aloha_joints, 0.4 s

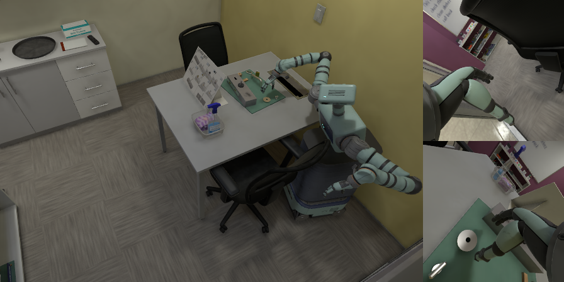R joints 99 145 -91 124 135 -49 -14, 385 -479 105, 0 0 -100, 96 30 0, 74, tips 13 -4 104, 20 83 105, 6 83 105. L joints -49 65 94 133 127 -88 39, 325 456 175, 0 0 -100, -100 0 0, 81, tips 13 10 103, 18 -89 104, 3 -89 105. Torso joints 83. Base. Camera 1088 1104 1440, -12 -65 -75, -99 16 2
[-0.864, 1.134, 1.640, 2.325, 2.219, -1.529, 0.679, 1.00, 0.013, 0.010, 0.103, 0.018, -0.089, 0.104, 0.003, -0.089, 0.105, 1.728, 2.529, -1.596, 2.168, 2.362, -0.863, -0.243, 0.91, 0.013, -0.004, 0.104, 0.020, 0.083, 0.105, 0.006, 0.083, 0.105, 0.083, 0.000, 0.000, 0.000]

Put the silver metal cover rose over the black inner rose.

[-0.863, 1.134, 1.638, 2.326, 2.217, -1.528, 0.679, 1.00, 0.013, 0.010, 0.103, 0.018, -0.089, 0.104, 0.003, -0.089, 0.105, 1.756, 2.517, -1.770, 2.204, 2.307, -0.744, -0.398, 0.92, 0.013, -0.004, 0.104, 0.020, 0.083, 0.106, 0.006, 0.083, 0.105, 0.083, 0.000, 0.000, 0.000]
